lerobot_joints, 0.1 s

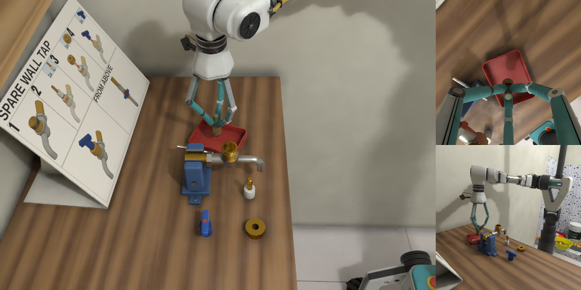R joints 97 33 -90 81 91 -91 -149, 703 -196 81, 0 0 -100, -96 -29 0, 7, tips 0 -10 199, 8 5 199, -9 5 199. Torso joints 287. Base. Camera 634 507 777, 6 -67 -74, -100 -5 -4
{"j1.pos": 97.1, "j2.pos": 33.4, "j3.pos": -90.2, "j4.pos": 80.9, "j5.pos": 91.0, "j6.pos": -91.2, "j7.pos": -149.3, "grip.pos": 4, "thumb_x.pos": 0.0, "thumb_y.pos": -9.9, "thumb_z.pos": 199.2, "index_x.pos": 8.1, "index_y.pos": 4.9, "index_z.pos": 199.2, "middle_x.pos": -8.6, "middle_y.pos": 5.2, "middle_z.pos": 198.9, "t1.pos": 287.1, "forward.pos": 0.0, "left.pos": 0.0, "turn_left.pos": 0.0}

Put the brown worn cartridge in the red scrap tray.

{"j1.pos": 96.6, "j2.pos": 33.4, "j3.pos": -90.3, "j4.pos": 81.0, "j5.pos": 90.6, "j6.pos": -90.7, "j7.pos": -149.3, "grip.pos": 0, "thumb_x.pos": 0.0, "thumb_y.pos": -0.8, "thumb_z.pos": 196.2, "index_x.pos": -3.9, "index_y.pos": -2.6, "index_z.pos": 193.6, "middle_x.pos": 2.6, "middle_y.pos": -2.2, "middle_z.pos": 193.6, "t1.pos": 287.1, "forward.pos": 0.0, "left.pos": 0.0, "turn_left.pos": 0.0}
